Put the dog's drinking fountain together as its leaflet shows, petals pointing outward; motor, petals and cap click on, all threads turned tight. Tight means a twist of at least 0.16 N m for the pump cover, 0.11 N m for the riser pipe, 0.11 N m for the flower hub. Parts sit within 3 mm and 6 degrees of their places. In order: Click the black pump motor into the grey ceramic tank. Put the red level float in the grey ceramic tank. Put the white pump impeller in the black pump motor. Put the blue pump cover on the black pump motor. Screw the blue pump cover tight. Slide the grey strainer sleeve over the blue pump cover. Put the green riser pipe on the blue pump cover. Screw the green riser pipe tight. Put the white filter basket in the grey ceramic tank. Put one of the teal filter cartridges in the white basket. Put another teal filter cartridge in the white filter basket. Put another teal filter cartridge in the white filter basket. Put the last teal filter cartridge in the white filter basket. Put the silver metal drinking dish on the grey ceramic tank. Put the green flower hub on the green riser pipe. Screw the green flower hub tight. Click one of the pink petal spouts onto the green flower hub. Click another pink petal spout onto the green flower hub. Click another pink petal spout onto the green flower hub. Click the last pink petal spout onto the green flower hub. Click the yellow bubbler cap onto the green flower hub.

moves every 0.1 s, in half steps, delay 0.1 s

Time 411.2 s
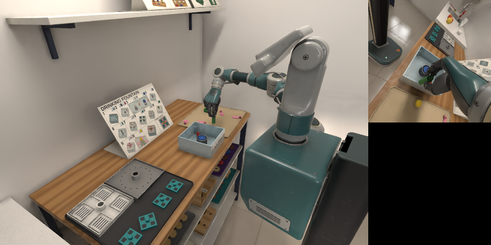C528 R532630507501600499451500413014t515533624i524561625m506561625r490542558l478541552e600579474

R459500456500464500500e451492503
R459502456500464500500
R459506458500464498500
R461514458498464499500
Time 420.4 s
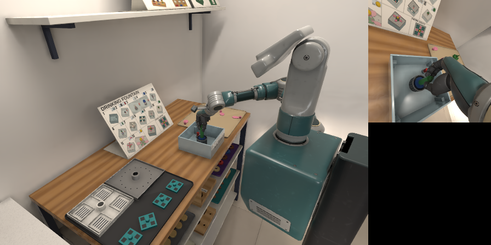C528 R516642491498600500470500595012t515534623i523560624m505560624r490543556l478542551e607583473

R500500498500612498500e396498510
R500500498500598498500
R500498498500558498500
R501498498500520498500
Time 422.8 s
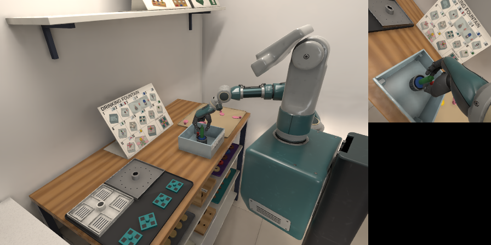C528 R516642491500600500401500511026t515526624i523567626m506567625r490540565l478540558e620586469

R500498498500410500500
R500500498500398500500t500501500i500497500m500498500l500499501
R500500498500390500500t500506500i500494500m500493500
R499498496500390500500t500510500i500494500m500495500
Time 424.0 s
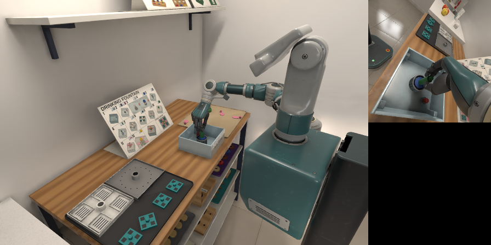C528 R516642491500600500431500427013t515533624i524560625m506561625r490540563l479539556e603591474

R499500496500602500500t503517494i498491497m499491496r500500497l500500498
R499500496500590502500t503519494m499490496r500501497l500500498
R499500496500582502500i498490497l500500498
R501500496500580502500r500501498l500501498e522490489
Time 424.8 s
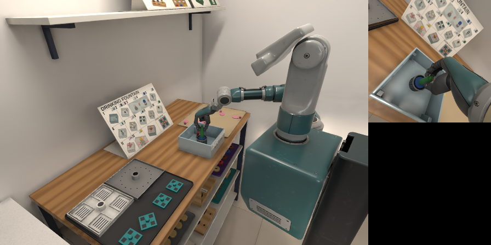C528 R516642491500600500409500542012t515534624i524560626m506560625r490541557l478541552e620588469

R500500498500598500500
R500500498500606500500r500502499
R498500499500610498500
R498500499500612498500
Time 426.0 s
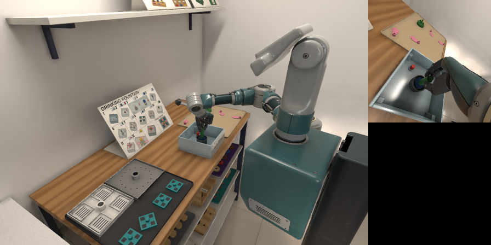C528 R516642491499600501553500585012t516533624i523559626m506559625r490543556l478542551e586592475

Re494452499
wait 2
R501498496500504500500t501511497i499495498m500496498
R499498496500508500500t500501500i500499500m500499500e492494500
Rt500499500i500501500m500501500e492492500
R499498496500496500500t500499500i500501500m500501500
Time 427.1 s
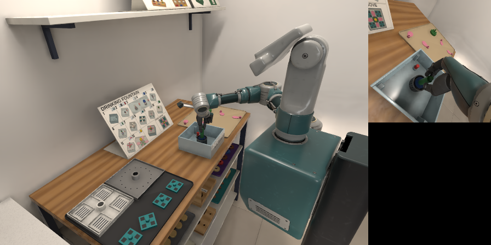C528 R516642491499600500528500596018t515530624i524562626m506563625r490543556l478542551e592589475

R501500496500388500500i500503500m501503500r500499504l500499504
R501498496500388502500r500497504l500499502
R501498498500396502500r500498504l500500502
R501498498500404502500
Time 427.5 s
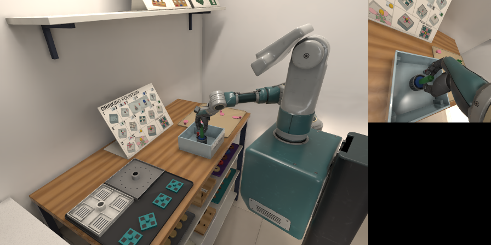C528 R516642490500600500441500581026t515527624i524567626m506567625r490540562l478540555e613589472

R500498498500410502500
R500498500500416502500r500501502l500500502
R500498500499420502500e506498499
R500498500499420502500
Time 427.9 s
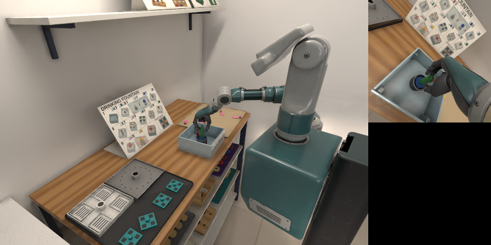C528 R516642490500600500407500536026t515527624i524567626m507567625r490540565l478540557e621590469

R500498500500418502500l501500501
R500498498500416500500
R500498498500404500500
R500498498500394500500t500503500i500495499m500496500l500499501
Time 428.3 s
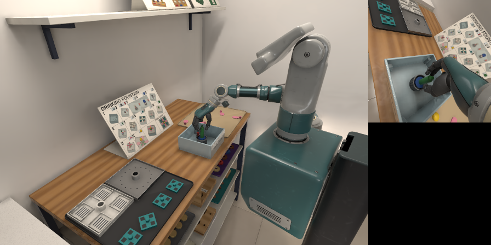C528 R516642491500600500405500470026t515527624i524567626m507567625r490540566l479540559e616591470

R500500498500390500500t500508500i500493499m500495500
R499498496500398500500t500504500i500494500m500495500e405506516
R499498496500436500500t500504500i500496500m500495500
Rt500499500m500497500
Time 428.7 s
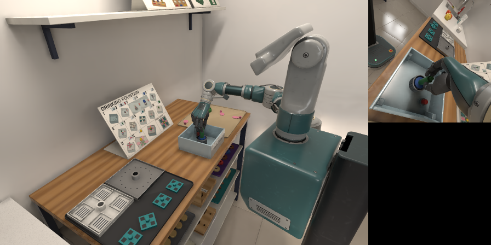C528 R516642491499600500445499417016t515531624i524561625m506563626r490540566l478539560e599593475

Rt500508498i499498499m500497498r500500499l500500499
R503500497501510498500t501516495i499494498m499494497r500500497l501500497
R501500496501548498500t501515495i499495498
R501500496500588500500i499494498m500493497r500500497l501501497
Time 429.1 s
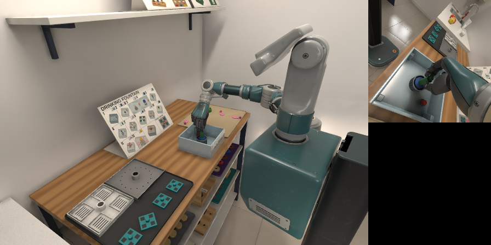C528 R516642491499600500451499413013t515533624i524560625m506561625r490540565l479539559e596593475

R503500495500608502500t501513496r500500497l501501497e596492480
R501500496500608500500t501515496i499493498m500492497r500500497
R499498494500598500500t502516495i498492497m499491496r500500497l500500498
R499500496500590502500t503518494i498491497m499490496r500501497l500500498
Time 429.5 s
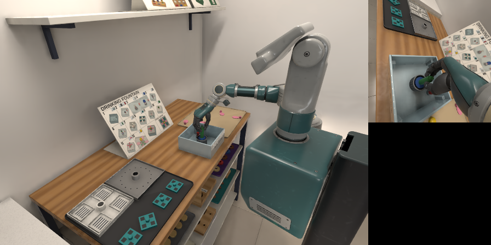C528 R516642491500600500404500473012t514533624i524559625m506561625r490540560l479540555e614592471

R499500496500586502500l500500498
R501500496500582500500r500501498l500501498
R499500496500582500500
R499500496500586500500
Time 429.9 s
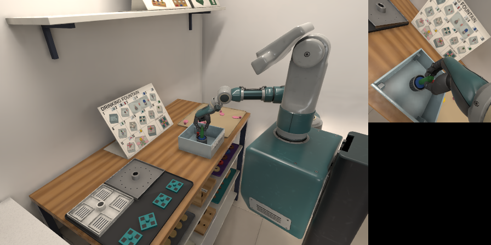C528 R516642491499600499404500527012t514534624i524560625m506561625r490541558l479540552e621590469

R499500496502590500500r499501499l500501499
R499500496502594500500
R499500496500602500500e431500522
R500500498500608500500
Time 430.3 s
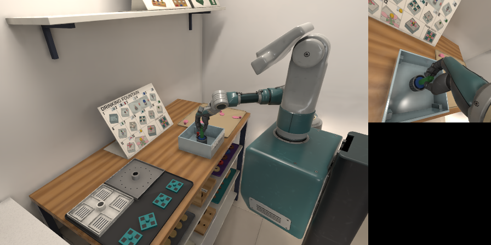C528 R516642491499600500447499585012t514534624i524560625m506561625r490542556l478542551e616591471

R500500498500610498500e398500522
R500500498500612498500
R500500498500612498500e396500510
R501498498500590498500e419488504
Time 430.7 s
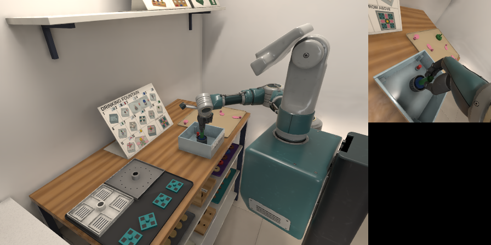C528 R516642491498600500524500597012t514534624i524559625m506561625r490542556l478542551e596591475

R501498496499548496500
hold
Rt503513496i499494498m500493497r500501499
R501498498500500500500
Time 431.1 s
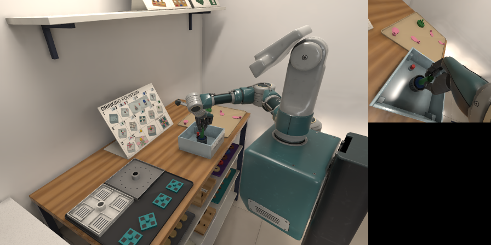C528 R516642491499600500553500585012t515534624i524560625m506561625r490542556l478542551e586590475

R501498498500502500500t501507498i499497499m500496499
R501498498500506500500t499501500i500499500m500499500r500499500e496492501
R501498496500508500500t499500500i500501500m500501500e492492500
Rt500499500i500502500m500502500e496496501
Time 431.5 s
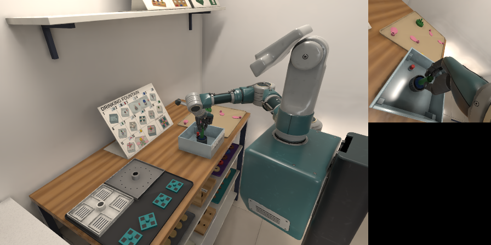C528 R516642491499600500554500584014t515532624i524560625m506561626r490542556l478542551e585589475

R501500496500480500500t500499500i500502500m500502500e514488499
R500498498500436500500t500498500i500502500m500503500
R501498498500404500500t500496500i500505500m500504500r500499502l500499501
R503498495500392500500t500496500r500499506l501498505
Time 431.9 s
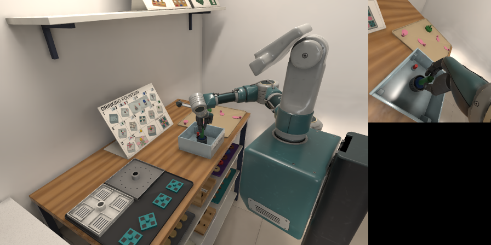C528 R516642491499600500530500596019t515530625i524563625m506565626r490542556l478542551e589587475

R501498496500388500500r500499505l500499504
R499498496500386500500l501498504
R499498496500390502500r500500502l500499504
R501498496501398504500r500500502l501500504
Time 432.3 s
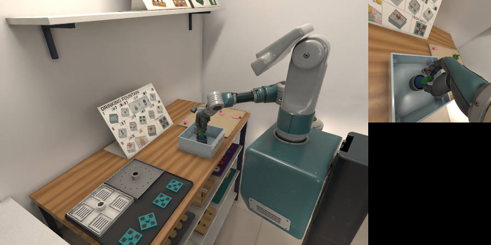C528 R516643491500600499460501592025t514527625i524567625m506567626r490540561l478539555e610588473

R501498498500406502500r500500502
R500496498500412502500r500500502
R500496498501418504500r500500502
R500496500500420502500r500500502
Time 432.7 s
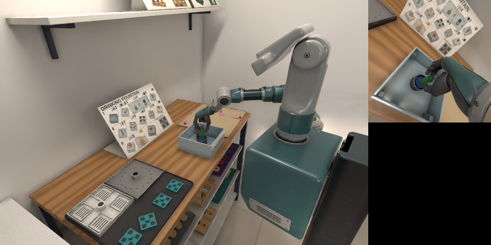C528 R516642490500600500407500538025t514527625i524567625m506567626r490540564l479539559e620589469

R500498500500420502500
R498498499500418502500
R500498500500412500500
R501498498500400500500
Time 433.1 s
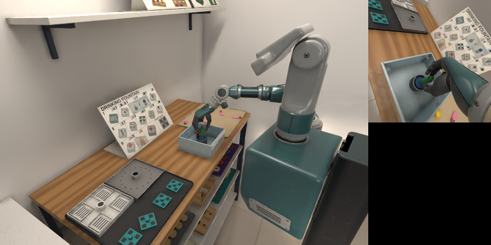C528 R516642491500600500402500480025t514527625i524567625m506567626r490540566l479539559e618590470

R500498498500390500500t501506500i499495500m500494500
R500498498500388500500
R499498496500412500500t500505500i500495500m500494500
R501498496500456498500t500505500i500495500m500499500
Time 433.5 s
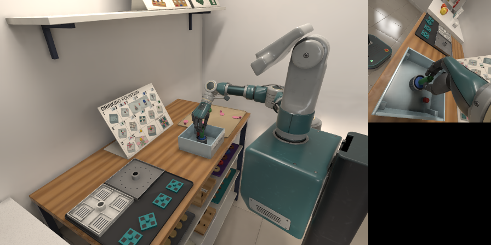C528 R516642491498600500444499417016t515531625i523563625m506562626r490540566l479539559e601593474

R503498495t500502499i500499500m500499499
Rt500509497i499497499m500496498r500500499l500500499
R501500496502524500500t501516494i499494497m500491496r500500497l500500497
R499500496502566500500t502520493i499491497m500489496
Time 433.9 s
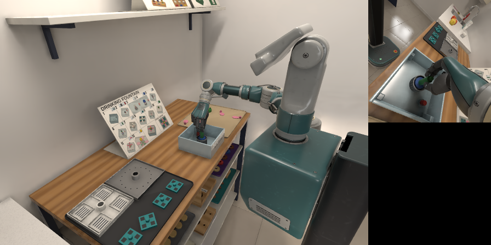C528 R516642491499600500453499412014t515532624i523561625m506561626r490540566l479539559e596594475

R501500496500598500500r500500497l501500497e591492483
R503500495500608500500m499490496r500500497
R501500496500604502500l501501498
R501500496500596502500t503519493m499489495r500500497l500500498
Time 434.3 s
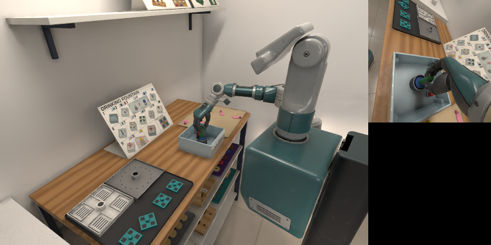C528 R516642491500600500407500463012t514533624i524559625m506561626r490540561l479540555e611592472

R501500496500588502500
R499500496500584500500r500501497l500500498
R499498496500582500500
R499500496500584500500
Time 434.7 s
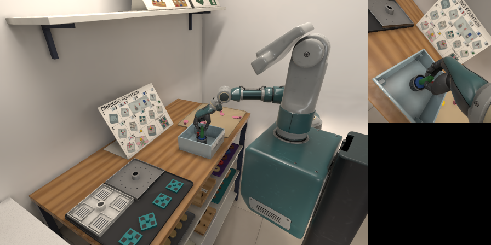C528 R516642491500600499403500525011t514534624i524560625m506561625r490541558l479540553e621591469

R499500496502588500500t504518494r499501499l500501499
R499500496502592500500
R499500496502598500500
R499500496500604500500i498492497r500501499l500501499e425498524
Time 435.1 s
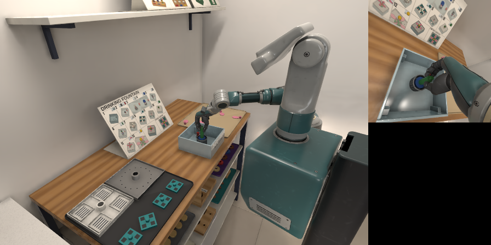C528 R516642491499600499438500579011t515534624i524560625m506560625r490541557l478541552e617591470

R500500498500610498500
R500498498501612498500
R500500498501612498500e396506514
R500500498500608498500e399492507
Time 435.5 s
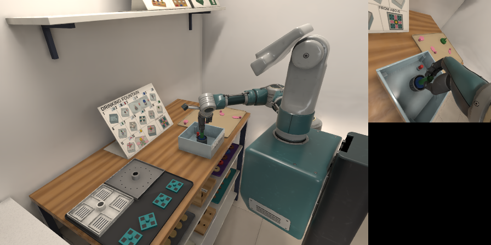C528 R516643491498600500512500599012t516534624i524560625m506560625r490542556l478542551e600592475

R499498496500574498500
R499498496501532498500
R501498498
Rt501517494m500491496r500501499
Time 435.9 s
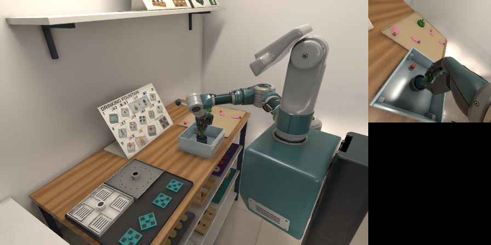C528 R516643491498600500553500585012t516534624i524560625m506560625r490542556l478542551e586591475

Rt500511497i499495499m500494498
R501498498500504498500t500505499i500498499m500498499r500501500e496490501
R501498498500508500500t501500500i500501500m499500500r500499501e492486500
R499498496500506500500t500499500m500501500
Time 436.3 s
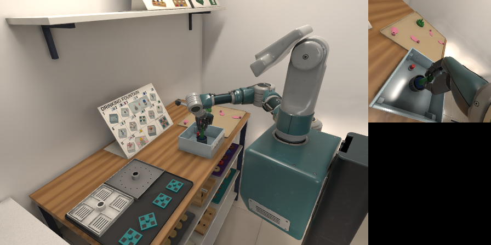C528 R516643491499600500554500584013t516532624i524560625m506561625r490543556l478542551e585590475

R499498496500500500500i500502500m500502500
R501498496500464500500t500498500i500502500m500502500
R501498498500420500500t500496500i500505500m500505500
R503498497500396500500t500496500m501505500r500499504l500499501e593486493
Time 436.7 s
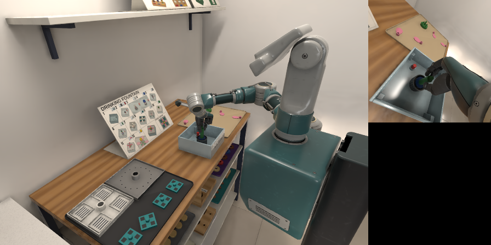C528 R516643491499600500540500592018t516530625i524563625m505563626r490542556l478542551e587589475

R503498495500390500500l501498505
R501498494500388502500t499498500r500499507l500499504
R499500496500388502500l501498504
R500498498500394502500r500500504l501499504
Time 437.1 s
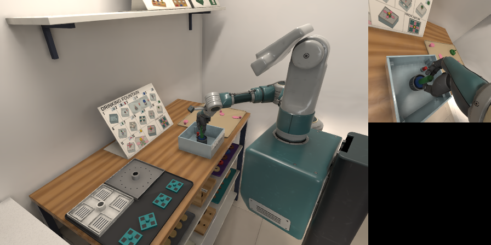C528 R516643490500600499472501596025t516527625i524567625m506568626r490541561l478540555e607588473

R501498498500402502500r500500502l501499504
R501498498500410502500l500500502
R500496500500416502500r500500501l500500501
R500496500500418502500e510498498
